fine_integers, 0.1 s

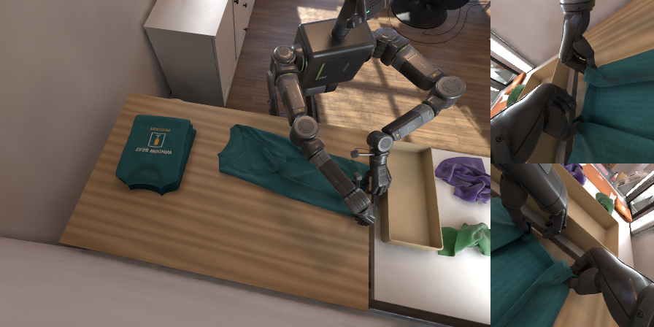R 680 -52 27, -5 -10 -99, 38 92 -11, 0, tips 14 41 125, 21 54 126, 1 50 127, -12 46 122, -28 49 109. L 585 37 33, 10 0 -100, -100 0 -10, 29, tips 15 -24 124, 21 -69 125, 4 -68 125, -12 -68 122, -27 -71 109. Base. Camera 805 -544 1070, -39 8 -92, 22 97 -1
67957,-5175,2703,-6119,-30501,1596,0,1413,4068,12452,2087,5391,12648,144,4956,12677,-1217,4641,12170,-2800,4858,10887,58546,3716,3280,-21737,21711,-1043,2937,1504,-2426,12412,2085,-6880,12489,379,-6846,12488,-1235,-6752,12177,-2667,-7096,10915,0,0,0

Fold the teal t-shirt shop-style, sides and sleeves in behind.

67970,-5179,2704,-6132,-30501,1602,28,2020,7768,10453,1927,3073,11546,555,3664,11964,-1218,4651,12176,-2792,4854,10887,58780,3731,3060,-21734,21734,-1044,2834,1483,-2535,12426,2085,-6780,12489,378,-6933,12499,-1235,-6853,12179,-2667,-7496,10815,-24,-5,5
